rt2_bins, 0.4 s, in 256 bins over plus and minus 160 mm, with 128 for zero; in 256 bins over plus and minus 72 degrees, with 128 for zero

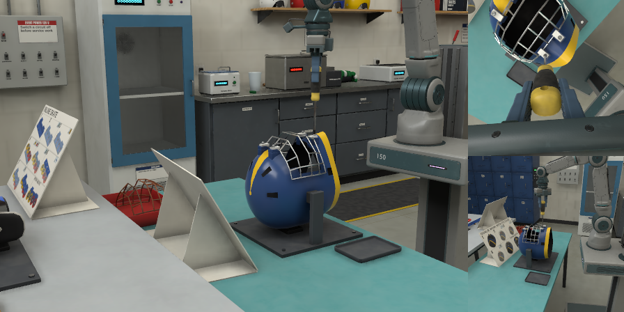R 452 -110 1214, 0 -1 -100, -83 -56 0, 31. Base. Camera 1641 933 1331, -63 -75 -22, -77 64 -1

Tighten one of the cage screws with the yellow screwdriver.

0 129 128 127 128 128 41 205 128 128 128
